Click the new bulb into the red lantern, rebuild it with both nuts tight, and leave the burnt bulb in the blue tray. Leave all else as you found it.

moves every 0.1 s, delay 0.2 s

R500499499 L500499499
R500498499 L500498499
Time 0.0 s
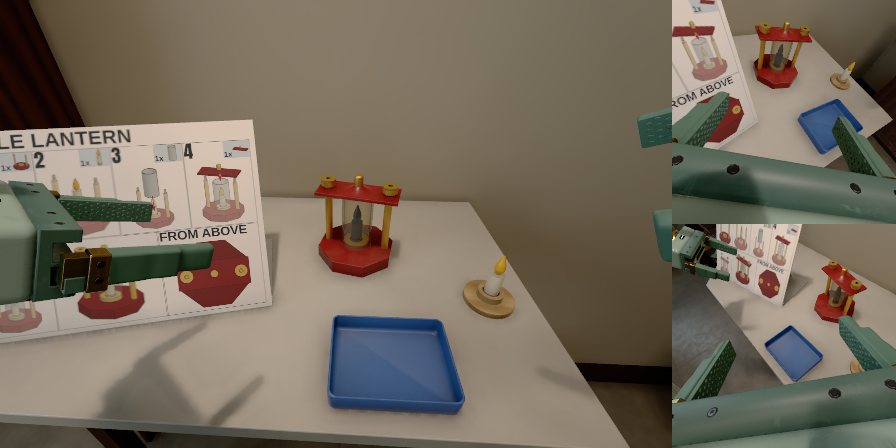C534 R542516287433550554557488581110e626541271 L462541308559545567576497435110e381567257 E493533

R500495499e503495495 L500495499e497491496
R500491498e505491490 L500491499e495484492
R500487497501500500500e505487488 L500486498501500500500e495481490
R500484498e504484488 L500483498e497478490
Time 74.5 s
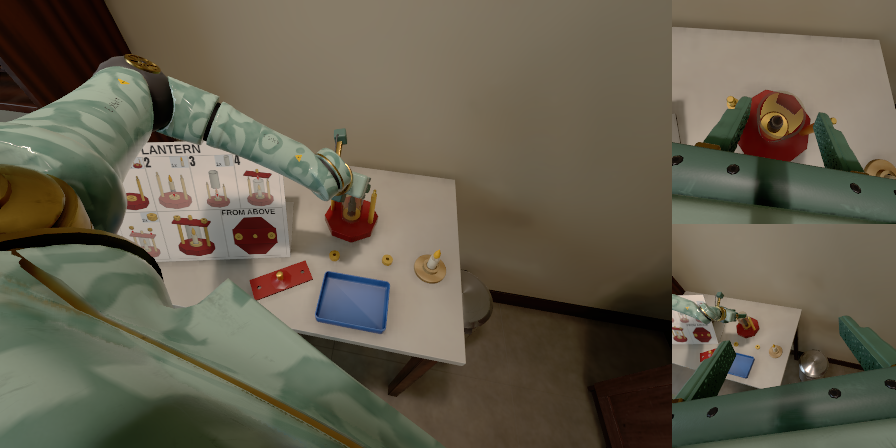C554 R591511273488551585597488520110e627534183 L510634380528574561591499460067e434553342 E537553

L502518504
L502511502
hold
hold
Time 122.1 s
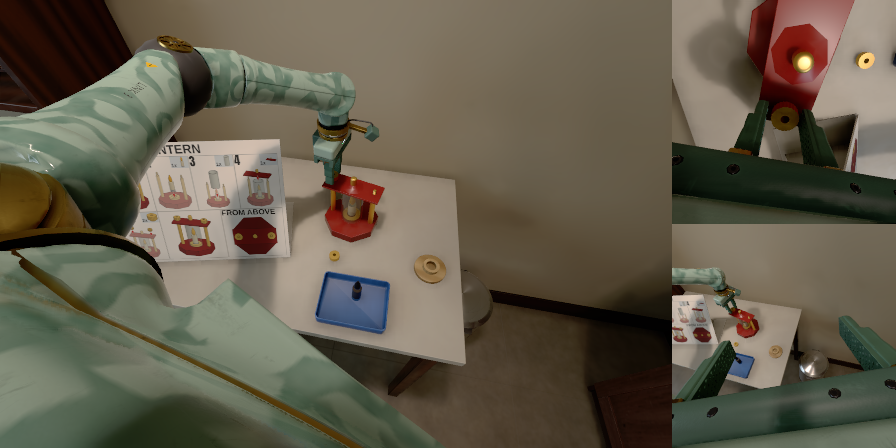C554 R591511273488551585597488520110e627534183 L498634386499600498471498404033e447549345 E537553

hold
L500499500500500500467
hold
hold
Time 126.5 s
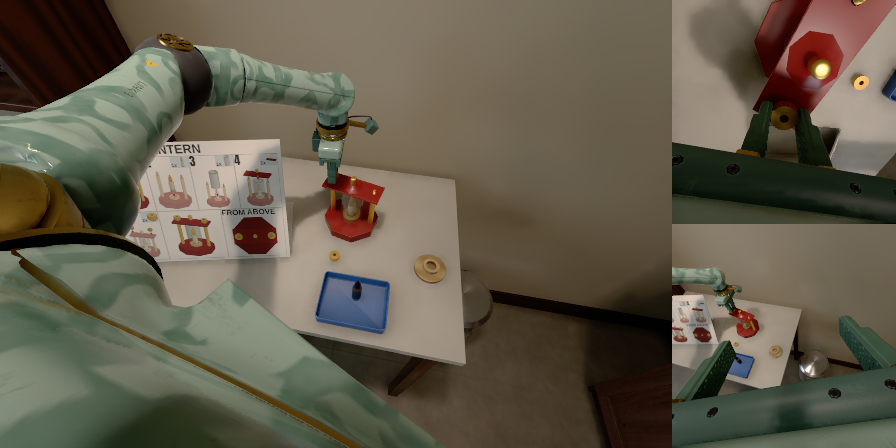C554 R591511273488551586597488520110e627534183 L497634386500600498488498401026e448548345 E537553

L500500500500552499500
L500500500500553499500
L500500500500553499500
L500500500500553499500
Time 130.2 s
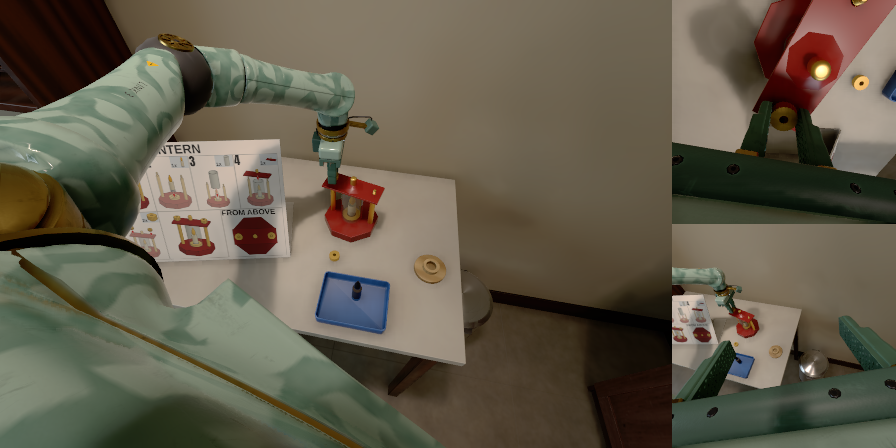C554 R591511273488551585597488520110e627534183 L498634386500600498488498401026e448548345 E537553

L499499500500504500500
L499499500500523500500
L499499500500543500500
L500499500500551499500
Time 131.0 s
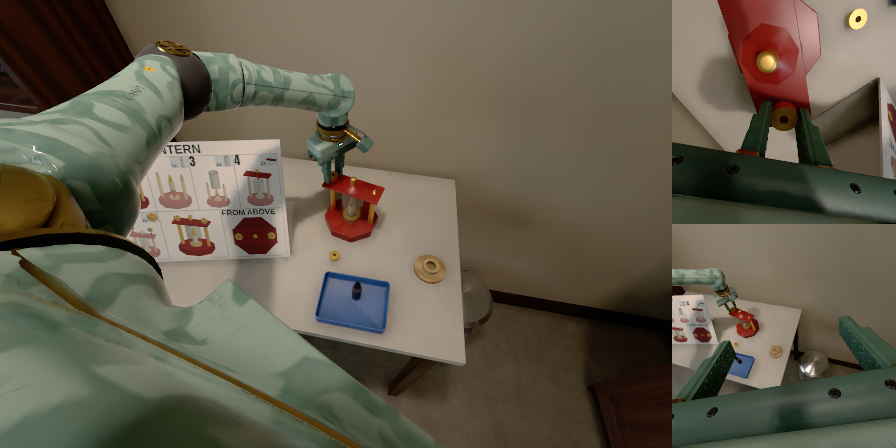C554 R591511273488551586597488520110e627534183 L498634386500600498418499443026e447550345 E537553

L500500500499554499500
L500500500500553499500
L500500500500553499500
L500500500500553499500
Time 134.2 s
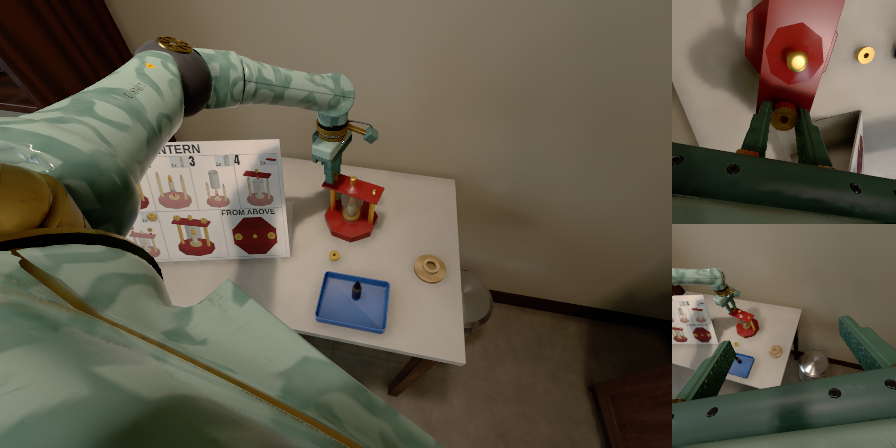C554 R591511273488551585597488520110e627534183 L497634386500600498447498415025e447549345 E537553

L500500500500553500500
L500500500500553499500e500502500
L500500501500553499500
L500500501500553499500
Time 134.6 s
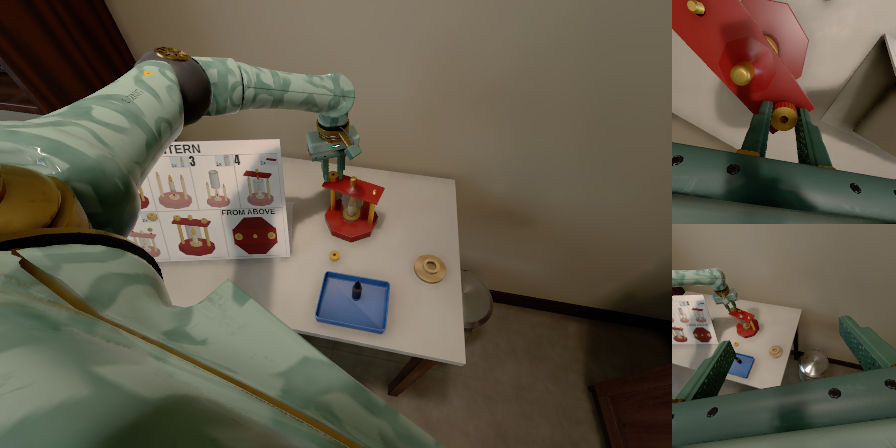C554 R591511273488551585597488520110e627534183 L498634386500600498402499481025e446552344 E537553

L500500500500553499500
L500500500500553499500
L500500500499550500510
L500500500499531500508
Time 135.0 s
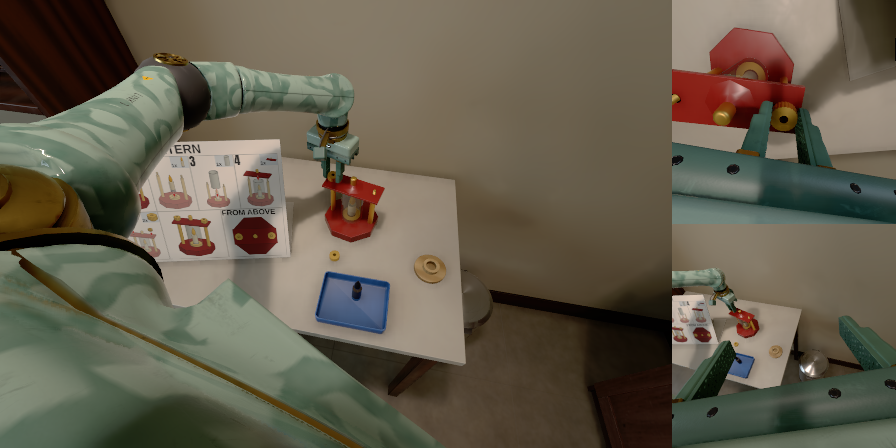C554 R591511273488551585597488520110e627534183 L497634386500600499419500558025e446553344 E537553

L501500500500510499500
hold
L499500499500496500500
L499500500500477500500
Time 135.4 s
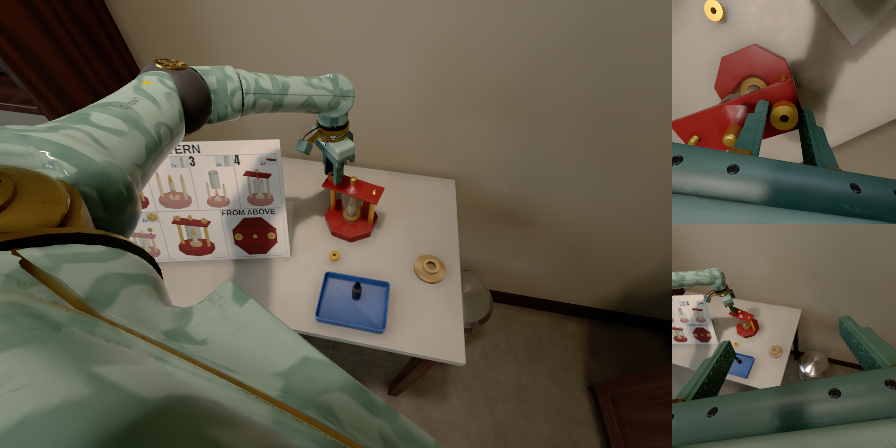C554 R591511273488551585597488520110e627534183 L498635386500600499446501584033e445555344 E537553

L500499500500457500500e502494502
L500499500500448500500
L500499500500447501500
L500499500500447501500
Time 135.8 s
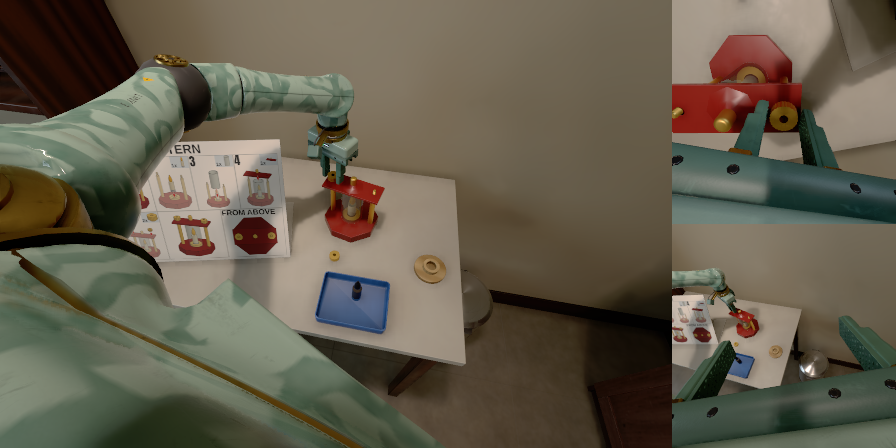C554 R591511273488551585597488520110e627534183 L498635386500600498415501553033e446554344 E537553

L500499499500447500500
L500500499500447500500
L500500500500447501500e503493501
L500499500501447501500
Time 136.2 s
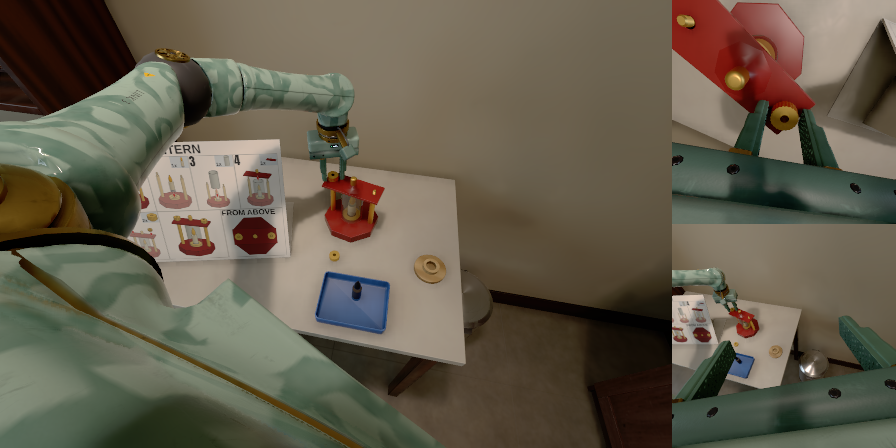C554 R591511273488551585597488520110e627534183 L497635386500600498403499474033e446552344 E537553

L500499500501447500500
L499499500500446500500
L499500500500450500500
L500500500500470500500
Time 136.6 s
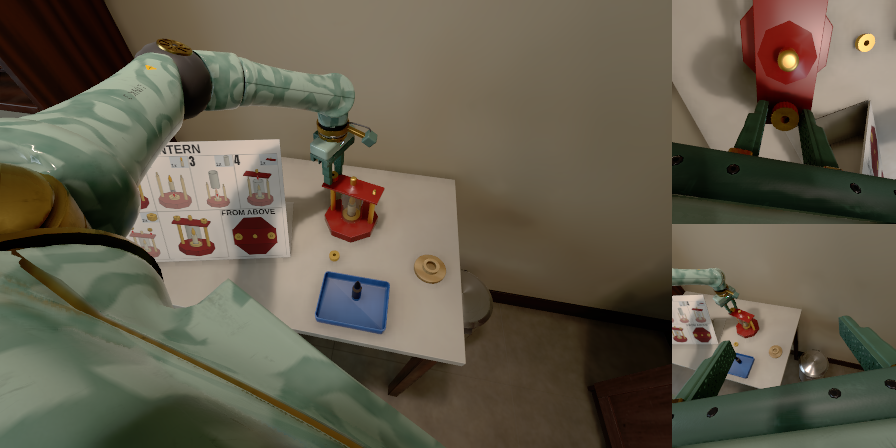C554 R591511273488551585597488520110e627534183 L497635386500600498452499412033e447550345 E537553

L500499499500490500500
hold
L500499500500500500467
L500500500
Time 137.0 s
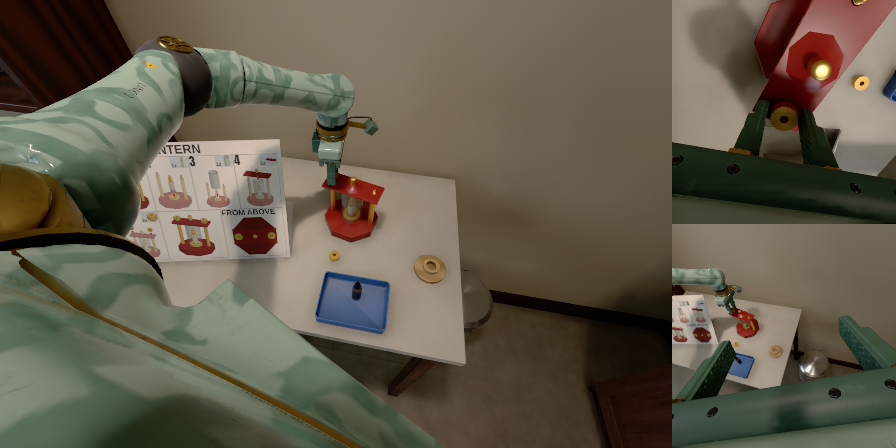C554 R591511273488551585597488520110e627534183 L497634386500600498488498401033e447549345 E537553

hold
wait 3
L500500500500523500500
L500500500500546500500e499501499
L500500500500553500500
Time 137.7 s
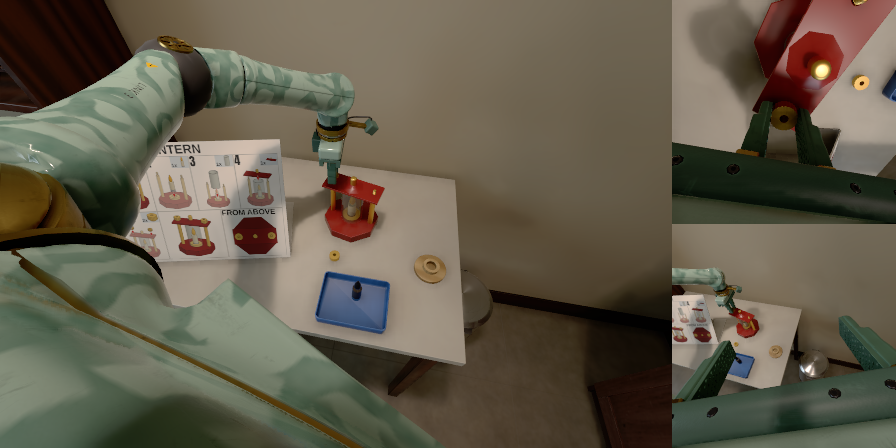C554 R591511273488551585597488520110e627534183 L498634386500600498488498401026e447549345 E537553

L500500500500552499500
L500500500500553499500
L500500500500553499500
L500500500500553499500
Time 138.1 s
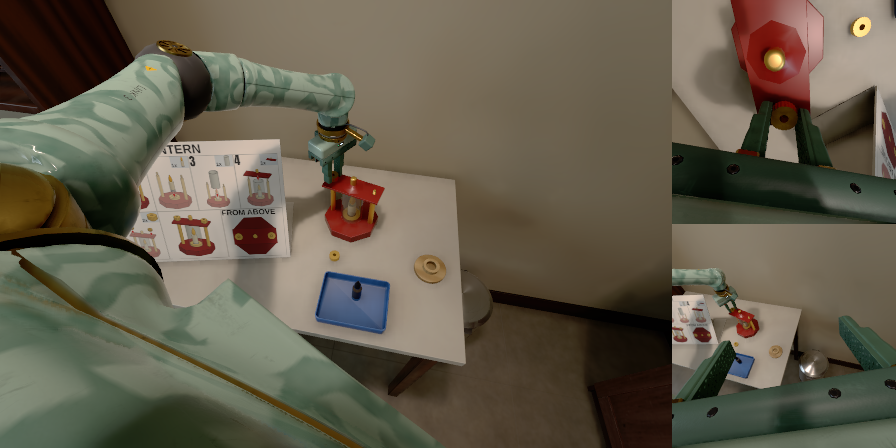C554 R591511273488551585597488520110e627534183 L497634386500600498424499435026e447550345 E537553

L500500500500553499500
L500500500499553499500e501502500
L500500500499553499500
L500500500500554499500
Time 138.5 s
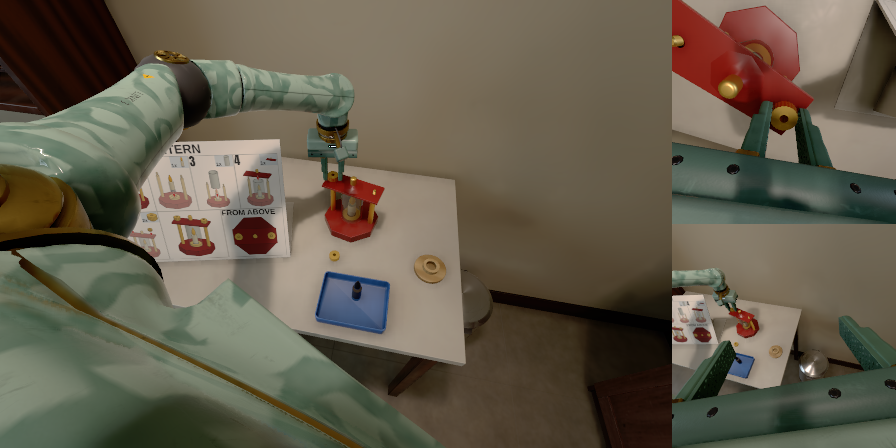C554 R591511273488551585597488520110e627534183 L497634386500600499401500511026e446553344 E537553

L500500500500550499510
L500500500500531499508
hold
L500500499500501500500
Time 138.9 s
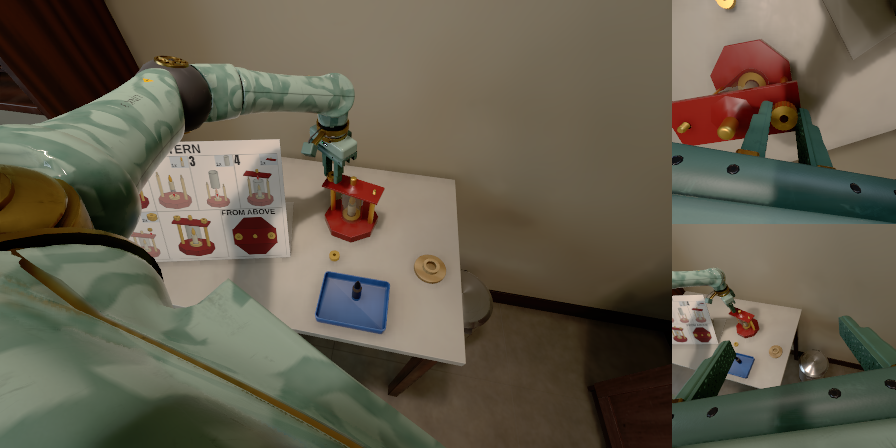C554 R591511273488551585597488520110e627534183 L497634386499600498439501579030e446554344 E537553

L500500499500496500500
L500500500500477500500
L500499500500457500500
L500499500500448500500e502493502
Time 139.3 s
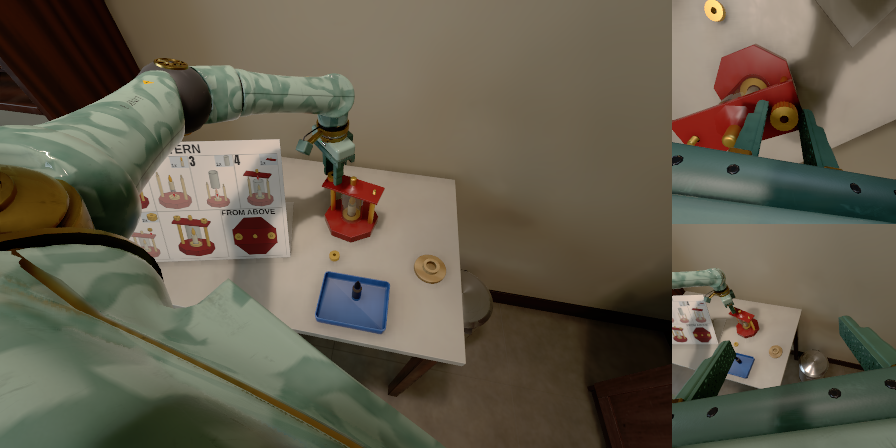C554 R591511273488551585597488520110e627534183 L498635386500600498444501583034e446555344 E537553

L499500500500447501500
L500500500500447501500
L500499499500447500500
L500499499501447500500
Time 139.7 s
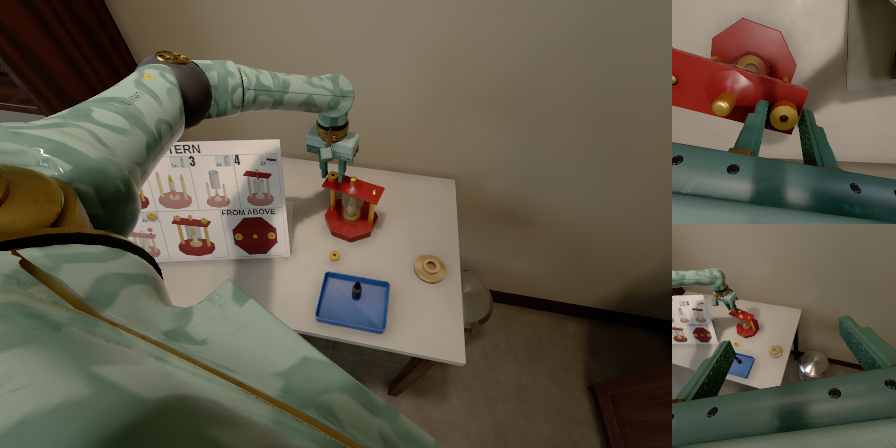C554 R591511273488551585597488520110e627534183 L497635386500600498403500525034e446553344 E537553

L499499500501446501500
L500499500500446501500e503493501
L500500500500447500500
L500500500500448500500
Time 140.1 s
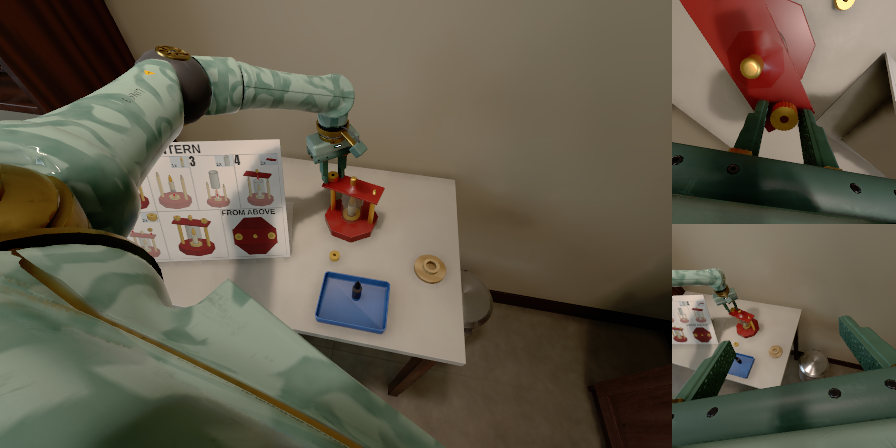C554 R591511273488551585597488520110e627534183 L498635386500600499416499446034e447551345 E537553

L499499499500451500500
L500499500500469500500
L500499500500489500500
hold
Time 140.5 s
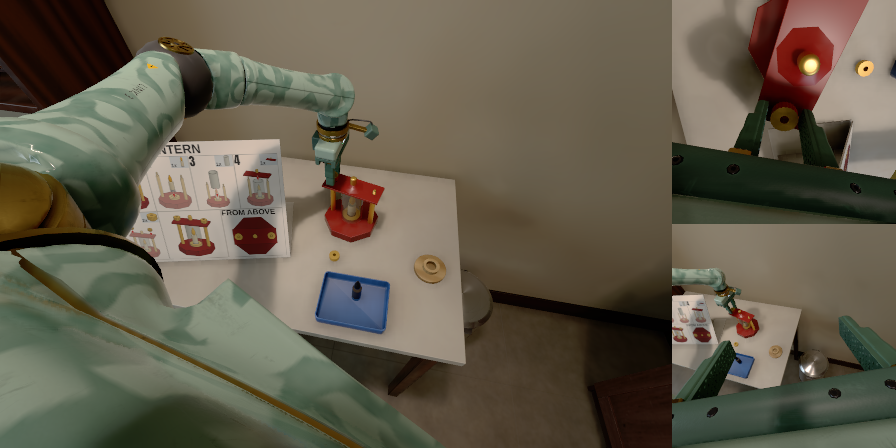C554 R591511273488551585597488520110e627534183 L498635386500600498479498402034e447549345 E537553

L499500500501501500466
hold
L499500500500500500500
hold
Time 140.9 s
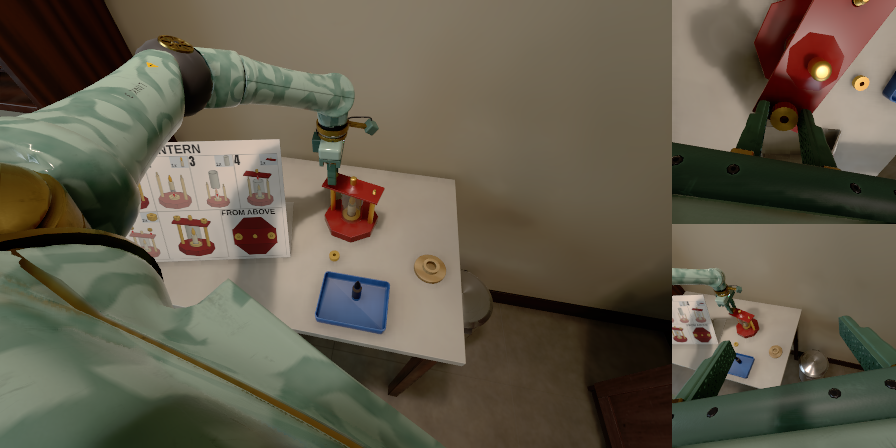C554 R591511273488551585597488520110e627534183 L498635386500600498488498401026e447549345 E537553

L500500500500504500500
L500500500500523500500
L499500500500543500500
L499500500499551500500e500502499
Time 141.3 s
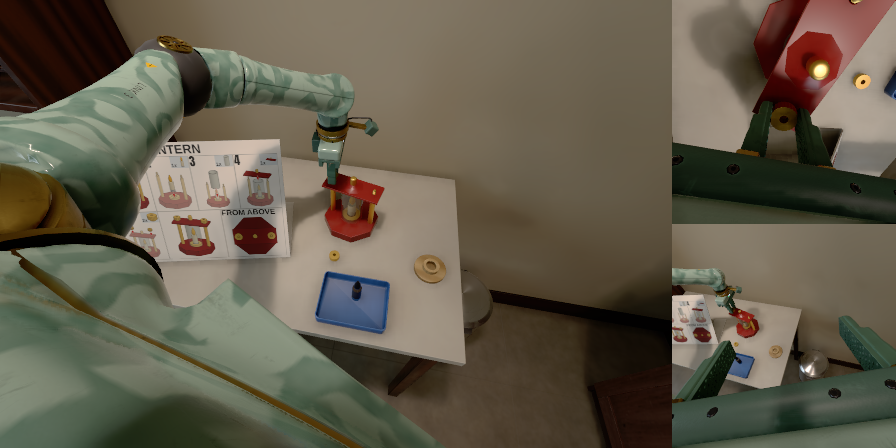C554 R591511273488551586597488520110e627534183 L498635386500600499481499402026e447549345 E537553

L499500500499553500500
L500500500500553500500
L500500500500553500500
L500500500500553500500
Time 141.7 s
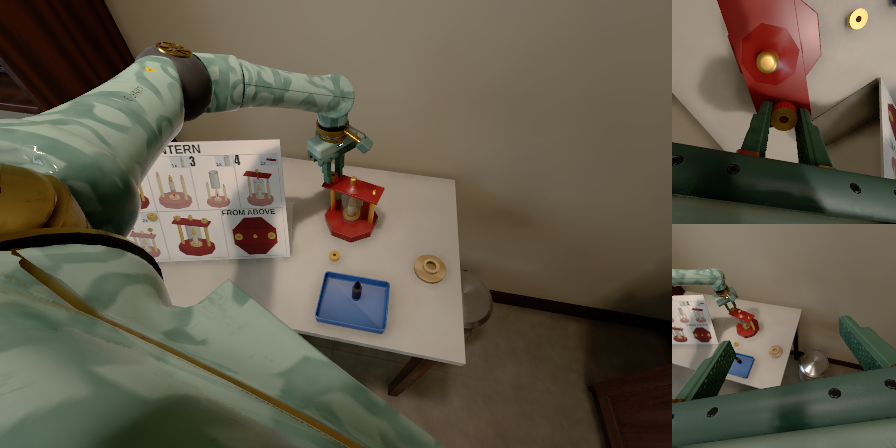C554 R591511273488551586597488520110e627534183 L498635386500600499418499443026e447551345 E537553

L500500500499553499500
L500500500499553499500
L500500500500553499500e500502500
L500500500500553499500
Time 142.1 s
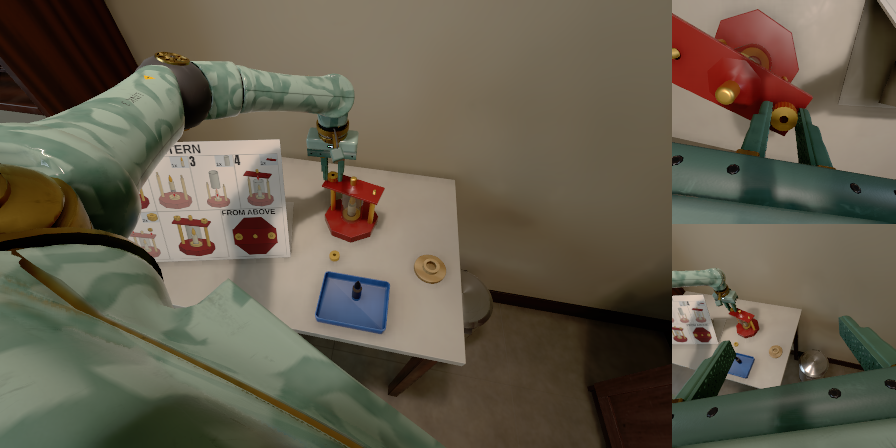C554 R591511273488551585597488520110e627534183 L497635386500600498402500521026e446553344 E537553

L500500500500550499510
L500500500500531499508
L500500500500507500500
L500500500500478500500
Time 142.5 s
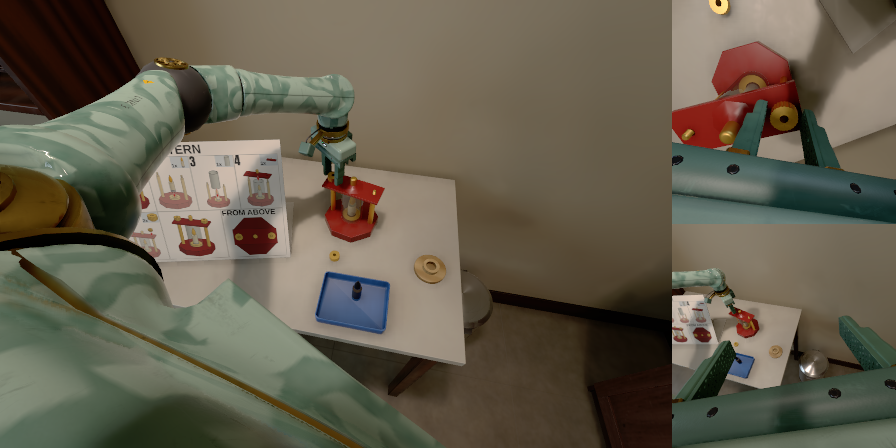C554 R591511273488551585597488520110e627534183 L497635386500600499443501582035e446555344 E537553

L500500499500457500500
L500499500500448500500
L500499500500447500500e502493502
L500499500500446501500
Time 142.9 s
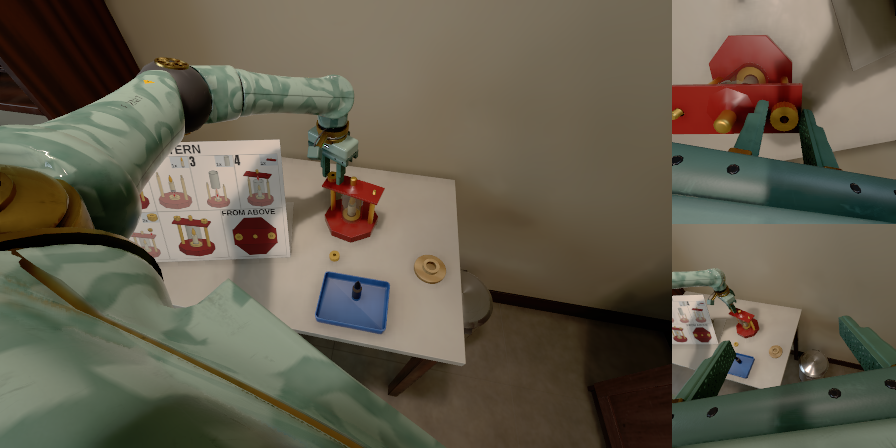C554 R591511273488551585597488520110e627534183 L498635386500600499415501553034e446555344 E537553

L500499499500447501500
L500500499500447500500
L499500500500446500500
L499499500500446500500
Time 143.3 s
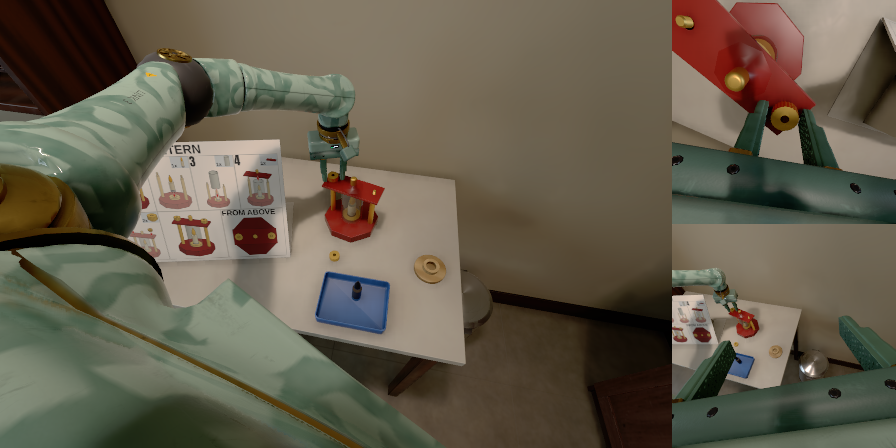C554 R591511273488551585597488520110e627534183 L498635386499600498403499475034e447552344 E537553

L500499500501447501500e503492502
L500499500501447501500
L500499500500451500500
L500500500500470500500
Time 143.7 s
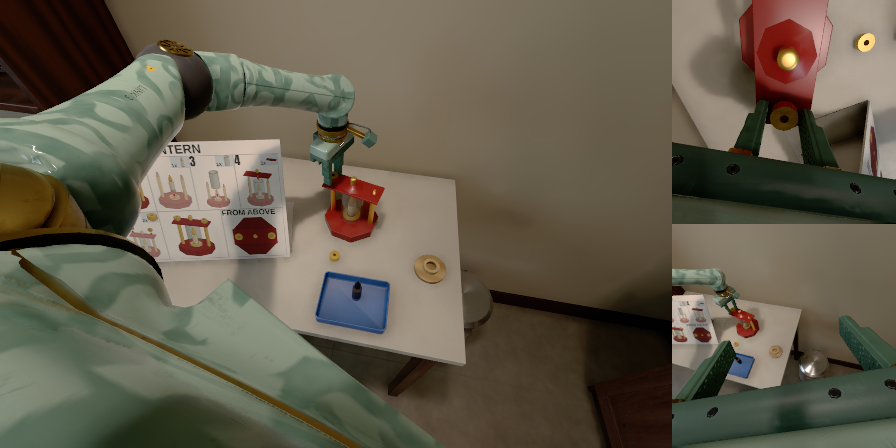C554 R591511273488551585597488520110e627534183 L498635386499600499453498412034e447550345 E537553

L500499500500490500500
hold
L499500499500500500466
hold
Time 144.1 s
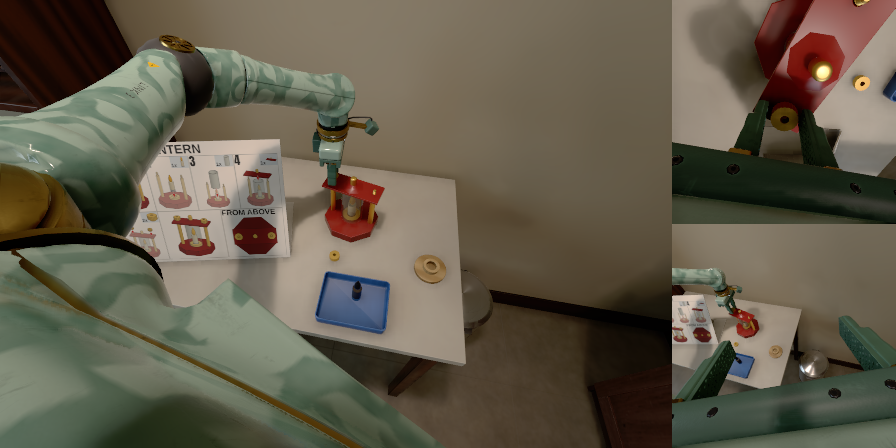C554 R591511273488551585597488520110e627534183 L498635386500600498489498401034e448549345 E537553

L499500500
hold
L499500500500504500500
L499500500500523500500
L499500500500543500500
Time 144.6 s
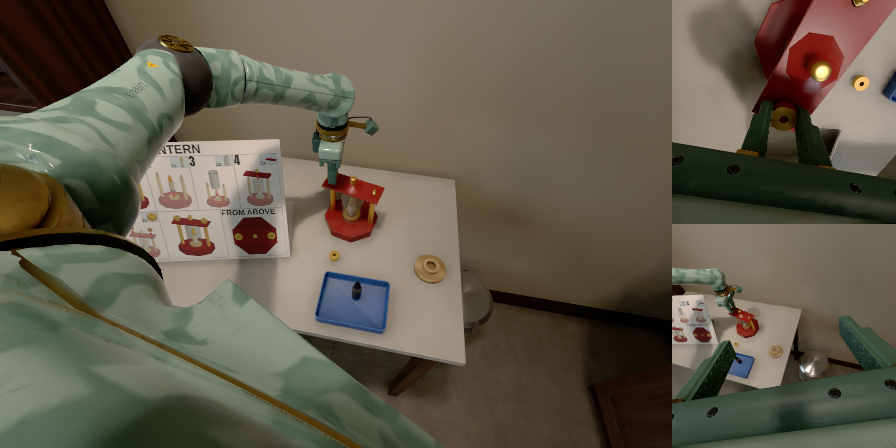C554 R591511273488551585597488520110e627534183 L498635386500600498489498401025e448549345 E537553

L499500500500552499500
L499500500500553499500e499503500
L499500500500553500500
L500500500500553500500
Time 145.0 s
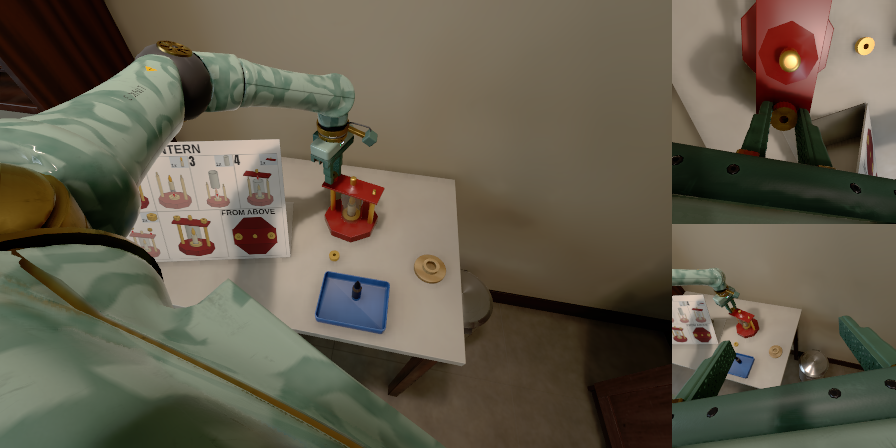C554 R591511273488551585597488520110e627534183 L497635386500600498438499421025e447551345 E537553

L500500500500553499500
L500500500500553499500
L500500500500553499500
L500500500500553499500
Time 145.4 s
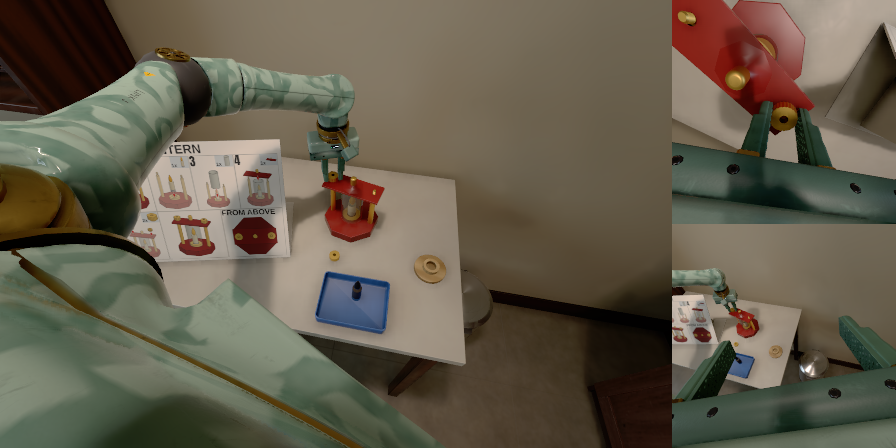C554 R591511273488551585597488520110e627534183 L497635386500600498400500491025e446552344 E537553

L500500500499554499500e501502500
L500500500499550499510
L500500500500531500508
L500500500500510500500
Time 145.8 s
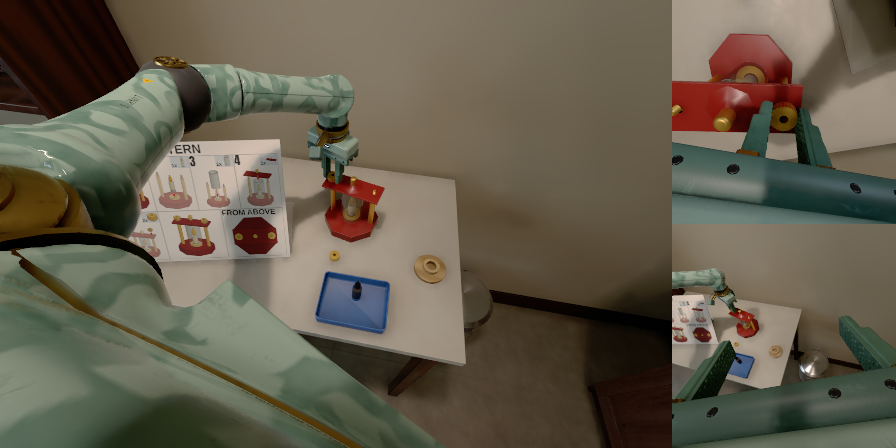C554 R591511273488551586597488520110e627534183 L497635386500600498425501566025e446554344 E537553

hold
hold
hold
L500500500500481500500
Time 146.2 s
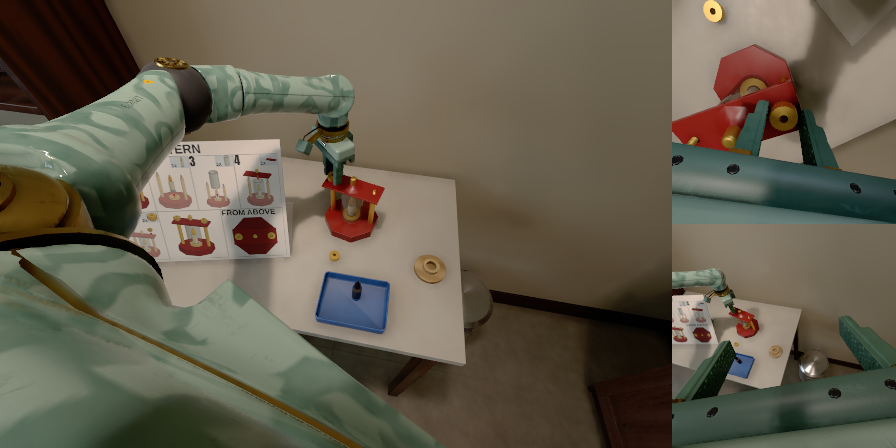C554 R591511273488551585597488520110e627534183 L497635386499600498446501584033e446555344 E537553

L500500500500463500500
L500500500500457500500
L500499500500457501500
L500499499500457501500
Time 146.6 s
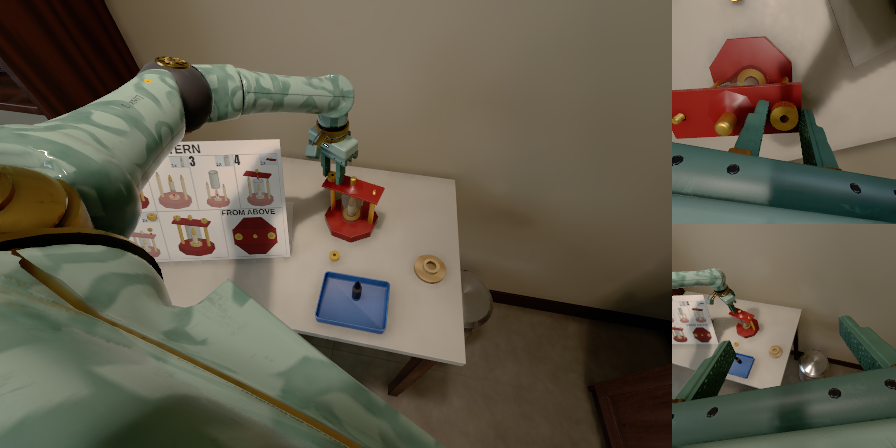C554 R591511273488551585597488520110e627534183 L498635386500600498419501559033e446554344 E537553

L499500499501457500500e500494502
L499500500501456500500
L500499500500456500500
L500499500500457500500
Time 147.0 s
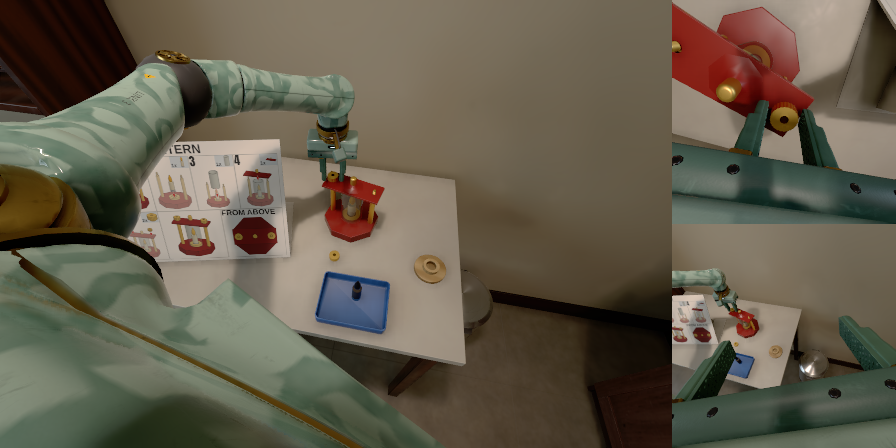C554 R591511273488551585597488520110e627534183 L497635386500600499400500496033e446553344 E537553

L500499500500460500500
L500500499500475500500
hold
L500499500500499500500
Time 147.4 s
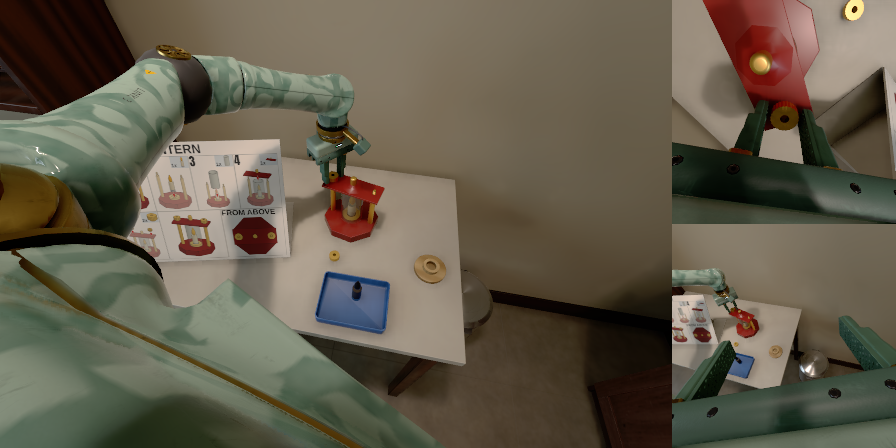C554 R591511273488551585597488520110e627534183 L497635386500600498420499440033e447551344 E537553

L500499500500500500467
hold
hold
hold
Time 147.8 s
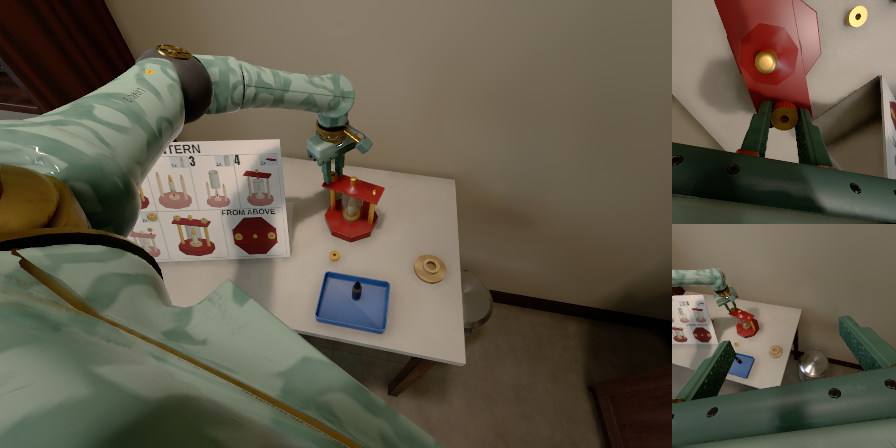C554 R591511273488551585597488520110e627534183 L497635386500600498422499437025e447551345 E537553

L500500500500503500500
L500500500500519500500
L500500500500535500500
L500500500500542500500e499501499
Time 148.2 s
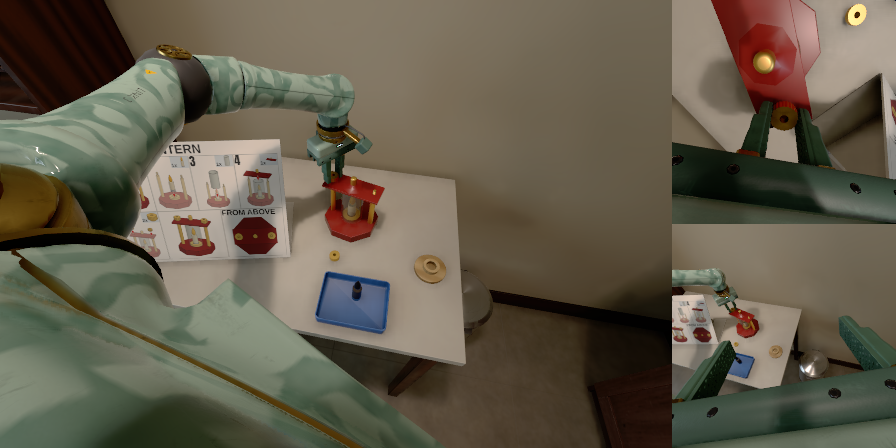C554 R591511273488551586597488520110e627534183 L498635386500600498419499442025e447551345 E537553

L500500500500544499500
L500500500500544499500
L500500500499544499500
L500500499499544500500
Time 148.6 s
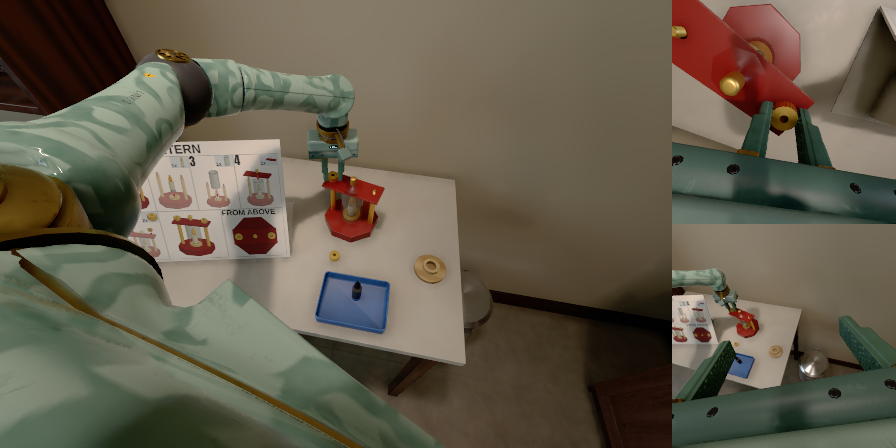C554 R591511273488551586597488520110e627534183 L497635386500600499400500502025e446552344 E537553

L500500499500545500500
L500500499500545499500
L500500500500542499500e499501500
L500500500500526500500
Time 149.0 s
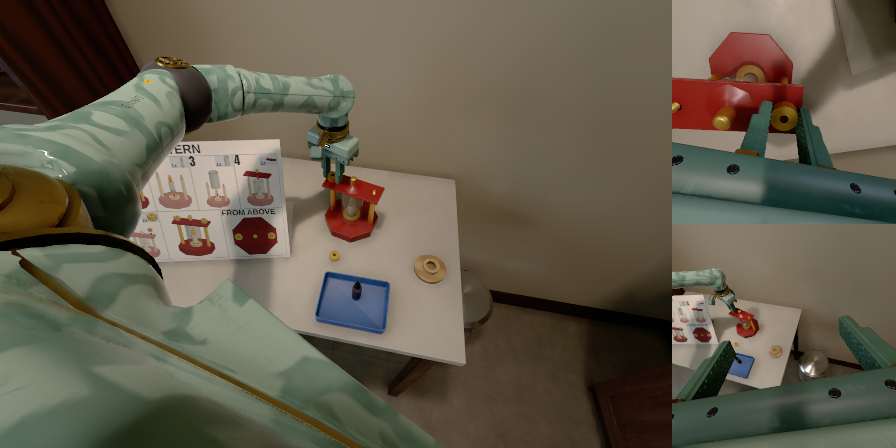C554 R591511273488551585597488520110e627534183 L497635386500600498423501563026e446554344 E537553

L500500499500510500500
hold
hold
L500500499500501500518
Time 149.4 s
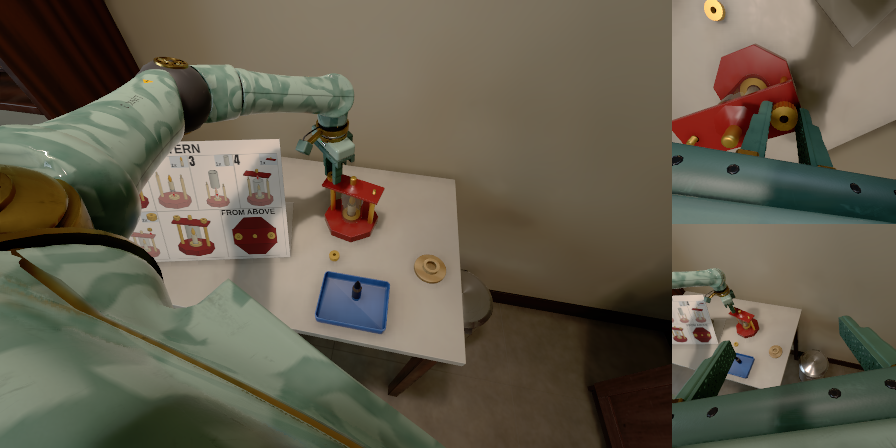C554 R591511273488551585597488520110e627534183 L497635386500600498445501584026e446554344 E537553

hold
hold
hold
hold
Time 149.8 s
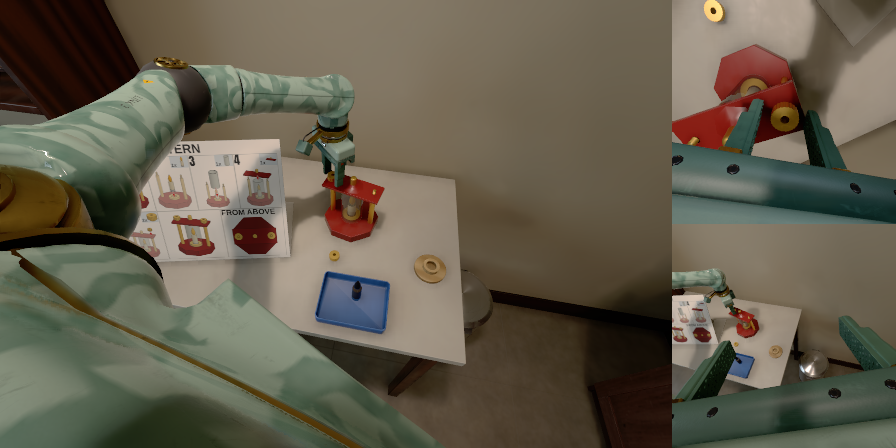C554 R591511273488551585597488520110e627534183 L498635386500600498446501584044e446555344 E537553

hold
L500490500
L500480498500499500500
L500478489500495500500
L500482477500490500500
L500492466500484500500
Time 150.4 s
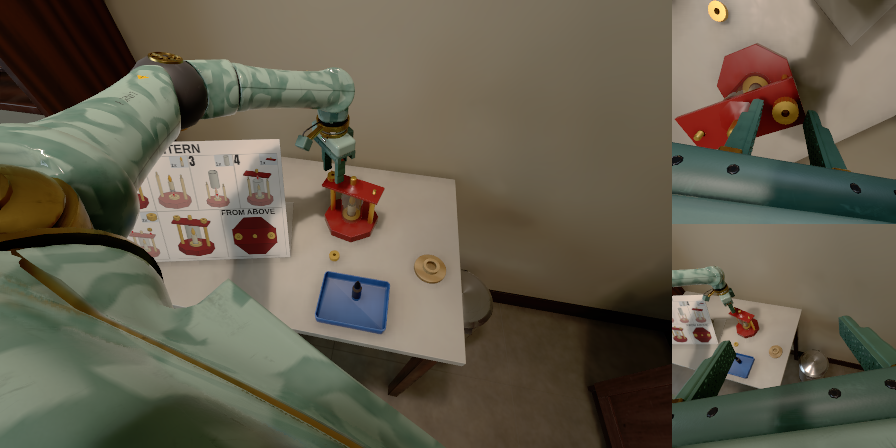C554 R591511273488551585597488520110e627534183 L498631385500600498446501584044e444552344 E537553

L500503459500479500500
L500518459499476500500
L501531462499475500500
L501538468499476500500
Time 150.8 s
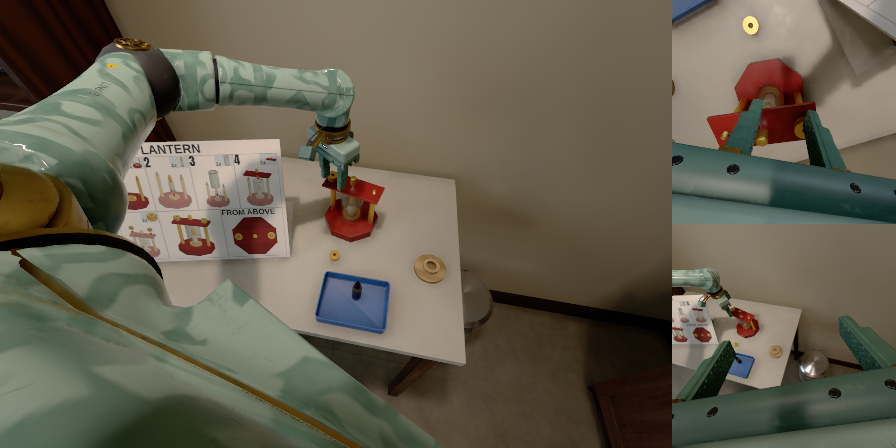C554 R591511273488551585597488520110e627534183 L498627372500600499428500569044e436549343 E537553

L501541473499477500500
L500543475500479500500
L500541478500481500500e509518496
L500533482500484500500e508514497
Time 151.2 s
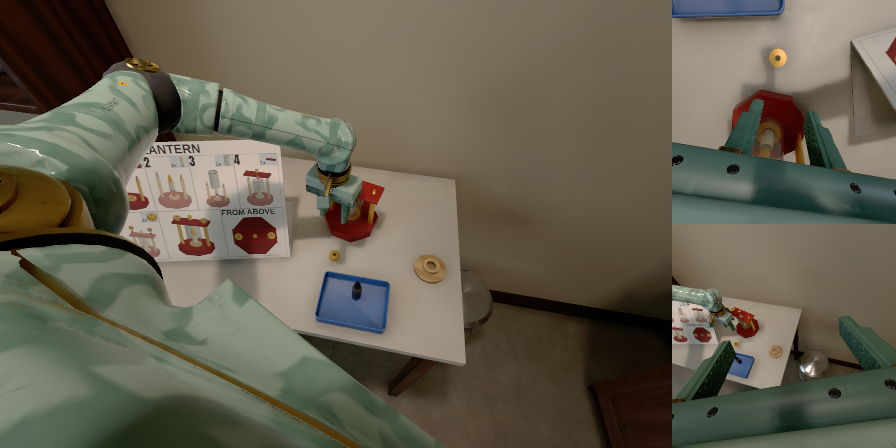C554 R591511273488551585597488520110e627534183 L498643358499600498408500538044e436555342 E537553

L501523488501489499500
L500512493500494499500
hold
L500499500500500500500
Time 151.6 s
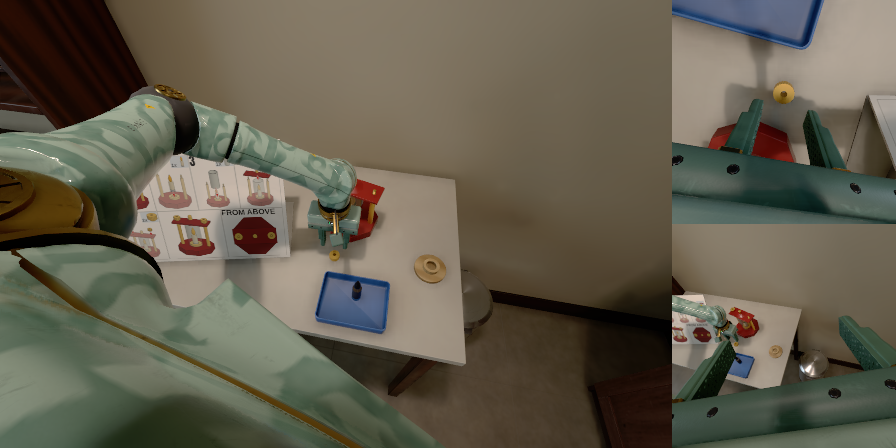C554 R591511273488551585597488520110e627534183 L498658350500600498401500515044e440562341 E537553

hold
L500501500
L499507500
L500513500
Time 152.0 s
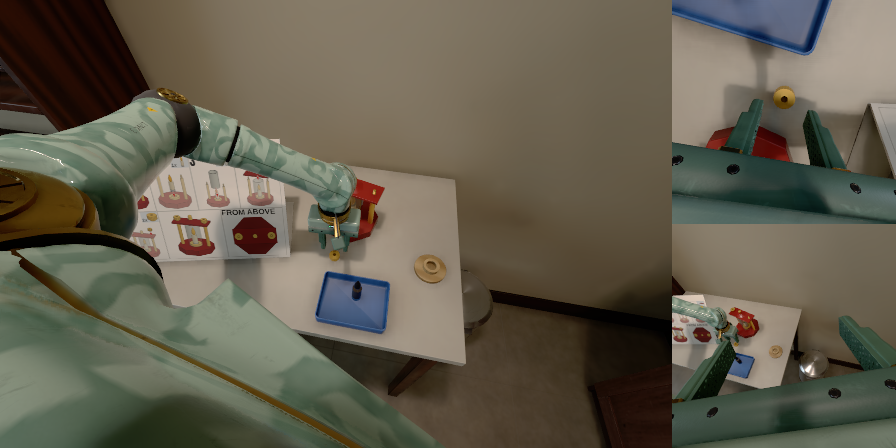C554 R591511273488551586597488520110e627534183 L498658349500600498401500513044e440563340 E537553

L500516500
L500518499
L500517500
L500514500
